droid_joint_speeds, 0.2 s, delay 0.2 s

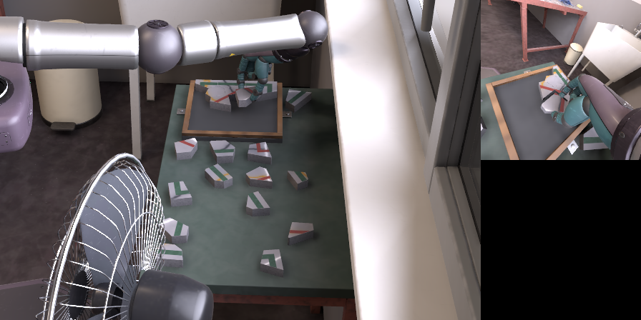R joints 4 96 84 18 -49 102 -89, 636 143 62, -29 -8 -95, -33 94 2, 21, tips 15 22 124, 15 70 125, 7 45 63, -10 43 56, -22 42 51. Torso joints 695. Base. Camera 235 -1382 1052, 20 77 -60, 97 -24 1

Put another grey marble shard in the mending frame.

[-0.02, 0.04, -0.02, -0.03, 0.00, -0.03, -0.03, 0.94, 0.000, 0.000, 0.000, 0.000, 0.000, 0.000, 0.000, 0.000, 0.000, 0.000, 0.000, 0.000, 0.000, 0.000, 0.000, 0.000, 0.000, 0.000, 0.00]
